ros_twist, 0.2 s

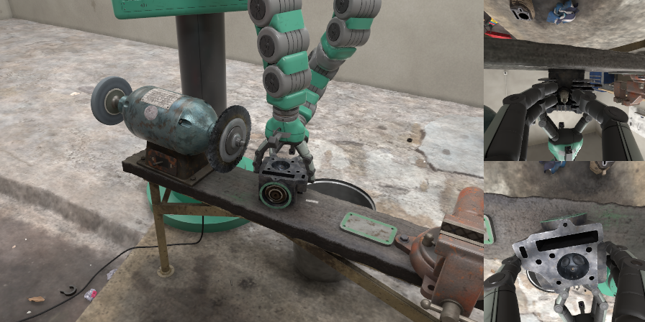R 652 48 511, 2 2 -100, -67 -75 -2, 121, tips 0 -70 146, 12 66 147, -12 69 146. L 570 91 476, 81 -53 -26, 56 83 4, 21, tips 0 20 146, 12 -18 146, -12 -19 147. Camera 1404 -304 1059, -81 26 -53, 31 95 0

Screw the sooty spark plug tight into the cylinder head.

right_twist: {linear: {x: 0.000, y: 0.000, z: 0.000}, angular: {x: 0.00, y: 0.00, z: 0.00}}
right_gripper: {position: 0.106}
right_thumb: {thumb_x: 0.000, thumb_y: 0.000, thumb_z: 0.000}
right_index: {index_x: 0.000, index_y: 0.000, index_z: 0.000}
right_middle: {middle_x: 0.000, middle_y: 0.000, middle_z: 0.000}
left_twist: {linear: {x: -0.005, y: -0.011, z: 0.003}, angular: {x: -1.77, y: 1.14, z: 0.57}}
left_gripper: {position: 0.021}
left_thumb: {thumb_x: 0.000, thumb_y: 0.000, thumb_z: 0.000}
left_index: {index_x: 0.000, index_y: 0.000, index_z: 0.000}
left_middle: {middle_x: 0.000, middle_y: 0.000, middle_z: 0.000}
